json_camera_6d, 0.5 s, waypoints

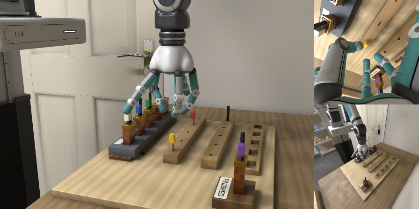R 35 9 783, 1 97 25, 77 16 -62, 34, tips 0 -25 147, 113 -37 129, 15 20 147, -14 20 146, -113 -37 129. Base. Camera 343, -1 -97 -25
{"arm": {"position": [0.035, 0.009, 0.783], "rotation": [0.641, -0.199, 0.742, 0.768, 0.159, -0.621], "gripper": 0.034, "thumb": [0.000, -0.025, 0.147], "index": [0.113, -0.037, 0.129], "middle": [0.015, 0.020, 0.147], "ring": [-0.014, 0.020, 0.146], "little": [-0.113, -0.037, 0.129]}, "base": [0.000, 0.000, 0.000]}

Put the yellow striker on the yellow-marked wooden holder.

{"arm": {"position": [0.037, 0.050, 0.778], "rotation": [0.669, -0.196, 0.717, 0.743, 0.161, -0.649], "gripper": 0.034, "thumb": [0.000, -0.025, 0.147], "index": [0.113, -0.037, 0.129], "middle": [0.015, 0.020, 0.147], "ring": [-0.015, 0.021, 0.146], "little": [-0.112, -0.037, 0.130]}, "base": [0.000, 0.000, 0.000]}
